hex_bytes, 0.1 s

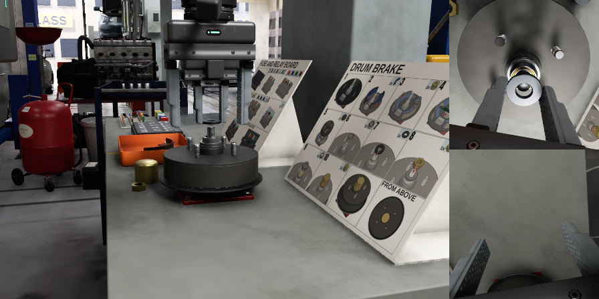R -20 78 579, 0 100 0, -96 0 -26, 80. L -27 118 871, 0 100 0, 97 0 26, 37. Camera 274, 0 21 98, 100 0 0

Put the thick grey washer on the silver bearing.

8008008008008008004527FF7FF8278018017E4FF1
